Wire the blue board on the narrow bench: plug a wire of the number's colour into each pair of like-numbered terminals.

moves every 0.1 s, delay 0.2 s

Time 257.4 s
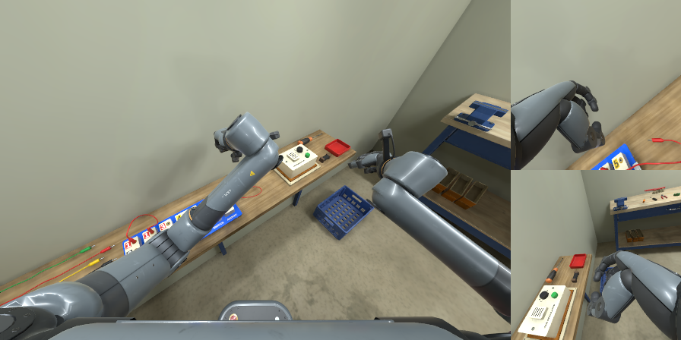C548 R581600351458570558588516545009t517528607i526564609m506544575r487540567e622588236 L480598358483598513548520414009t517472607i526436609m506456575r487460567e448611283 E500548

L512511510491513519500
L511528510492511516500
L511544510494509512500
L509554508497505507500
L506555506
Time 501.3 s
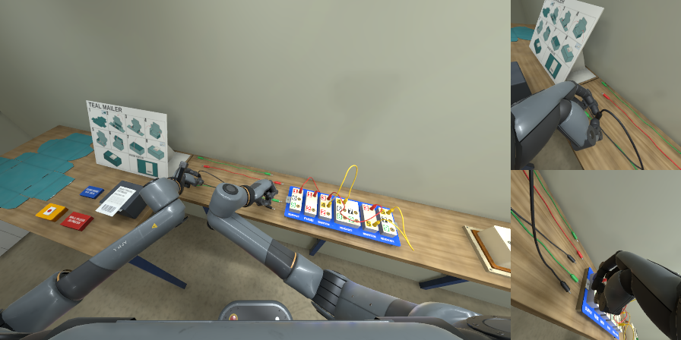C548 R514636336554584495538481591000t514548605i524546607m506544568r487541560e548621264 L447630355555570546575484435000t516465608i525444609m506455564r486456556e392601241 E500548

Rt502493503m500500503r500500503
Ri501507503m500500502
Rt501493503
Rt501492503
Ri501507503
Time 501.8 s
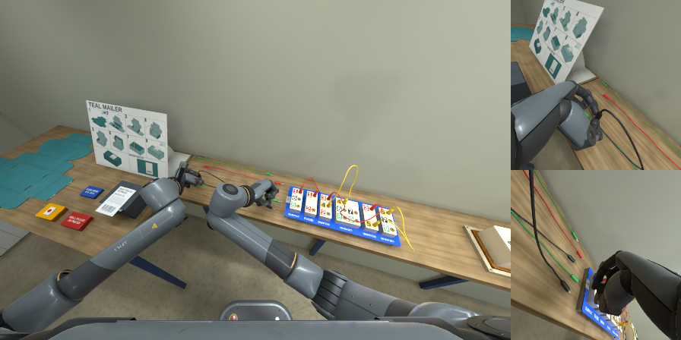C548 R514636336554584495538481591000t513547604i524547606m506543574r487541566e548621264 L447630355555570546575484436000t516465608i525444609m506455564r486456556e392601241 E500548

Rt501492503
Rt501497500i500503500m500500499
Rt502506497i500494496m500500498r500500499
R499500501500497500500t502503498i500497497m500500499 L499502496
R498499502499494500500t501491502i501508501r500499500 L497506490
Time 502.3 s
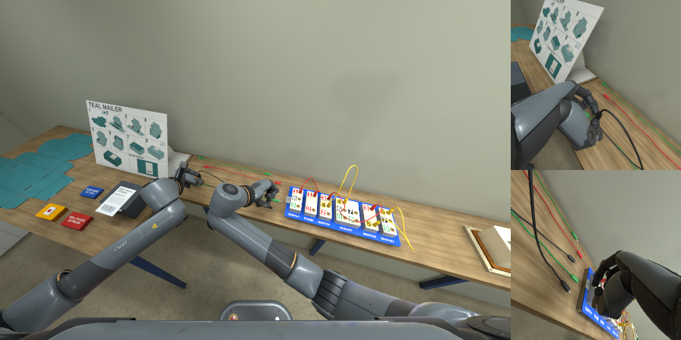C548 R514636336554584495538481591000t514540606i524553609m506544574r487541566e548621264 L447630355555570546575484436000t516465608i525444609m506455564r486456556e392601241 E500548

R497499503498490500500t500482502i502518502m500500502r500500501 L495510482500501500500
R495498505498486501500t500482503i501517502 L494514476
R495498506498484501500t501489501r500500501 L493516473500502500500
R495498506498484501500t501496500i500503500 L493517473e496492471
R496499506498486501500t501500500 L494514478
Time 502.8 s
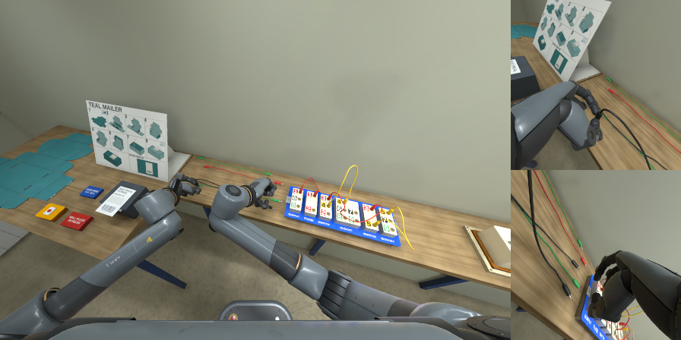C548 R513635338554584502522484596014t515525608i526568609m506543575r487540566e551622263 L445634347556570545574483435000t516465608i525444609m506455564r486456556e391600233 E500548

R497500504498490501500i500499500 L496510484500501500500
R498500502499495500500t501501500 L498505491
R499500501500498500500
Rt501501500i500499500
L500501500
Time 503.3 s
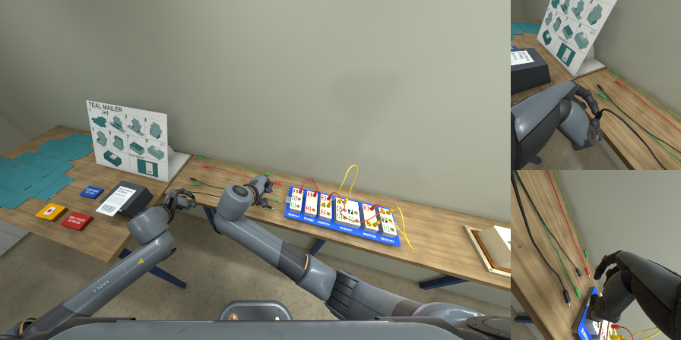C548 R511635341552585510504486599015t516524608i526569609m506544575r487540567e556622263 L443640338556570544573484433000t517465608i525444609m506455564r486456556e391597222 E500548

hold
hold
hold
hold
hold
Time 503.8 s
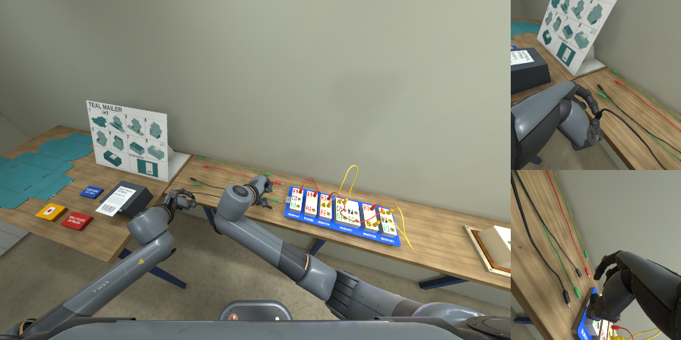C548 R511635341552585510503486599014t517525608i526568609m506544575r487540567e556622263 L443640338556570544573484433000t517465608i525444609m506455564r486456556e391597222 E500548

hold
Lt504488494
Ri500499500
R502503500500502498500t501501499i500498499
R504507500500505496500t500501500i500499500
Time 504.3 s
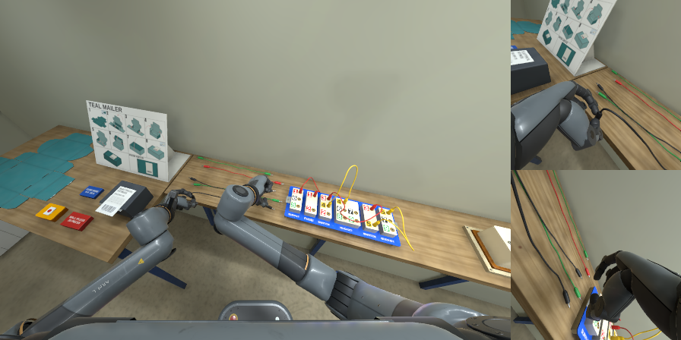C548 R511635341552585510503486599014t517525608i526568609m506544575r487540567e556622263 L443640338556570544573484433000t517465608i525444609m506455564r486456556e391597222 E500548

R507512499500509492500
R509518499501513488500
R510526500501515486500
R511533500500515486500
R509532500500511490500
